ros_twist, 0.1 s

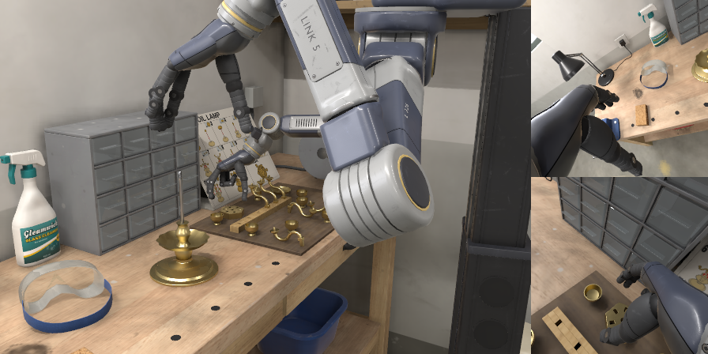R 545 -301 78, -4 35 -94, 99 12 0, 80, tips 15 -1 125, 23 94 125, 6 94 125, -10 41 66, -21 39 59. L 322 373 414, 0 0 -100, -100 0 0, 96, tips 15 12 123, 21 -106 124, 4 -106 125, -13 -107 122, -28 -104 102. Base. Camera 47 1016 536, 27 -92 -28, -96 -28 0

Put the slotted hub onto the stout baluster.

right_twist: {linear: {x: 0.005, y: -0.086, z: -0.029}, angular: {x: -0.04, y: -0.01, z: -0.02}}
right_gripper: {position: 0.080}
right_thumb: {thumb_x: 0.000, thumb_y: 0.000, thumb_z: 0.000}
right_index: {index_x: 0.000, index_y: 0.000, index_z: 0.000}
right_middle: {middle_x: 0.000, middle_y: 0.000, middle_z: 0.000}
right_ring: {ring_x: 0.000, ring_y: 0.000, ring_z: 0.000}
right_little: {little_x: 0.000, little_y: 0.000, little_z: 0.000}
left_twist: {linear: {x: 0.000, y: 0.000, z: 0.000}, angular: {x: 0.00, y: 0.00, z: 0.00}}
left_gripper: {position: 0.096}
left_thumb: {thumb_x: 0.000, thumb_y: 0.000, thumb_z: 0.000}
left_index: {index_x: 0.000, index_y: 0.000, index_z: 0.000}
left_middle: {middle_x: 0.000, middle_y: 0.000, middle_z: 0.000}
left_ring: {ring_x: 0.000, ring_y: 0.000, ring_z: 0.000}
left_little: {little_x: 0.000, little_y: 0.000, little_z: 0.000}
cmd_vel: {linear: {x: 0.000, y: 0.000}, angular: {z: 0.00}}
